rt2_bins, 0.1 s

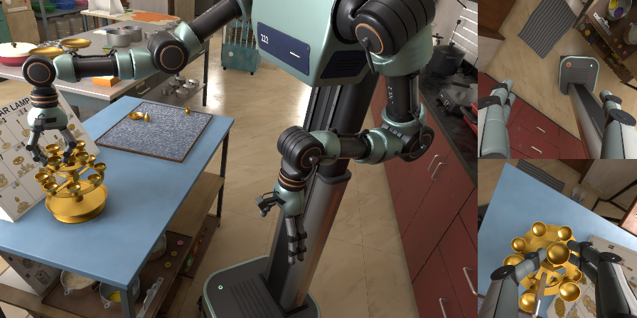R 661 -202 999, 6 17 -98, 99 -17 3, 29, tips 0 -24 146, 12 22 147, -12 22 147. L 204 237 981, 0 0 -100, -1 -100 0, 126, tips 0 75 145, 12 -74 147, -12 -74 147. Base. Camera 571 646 1526, -41 -73 -55, -90 43 10

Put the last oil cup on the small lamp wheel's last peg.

0 129 128 140 128 128 126 185 128 127 128 128 129 128 128 129 128 128 128 128 128 128 128 0 128 128 128 128 128 128 128 128 128 128 128 128
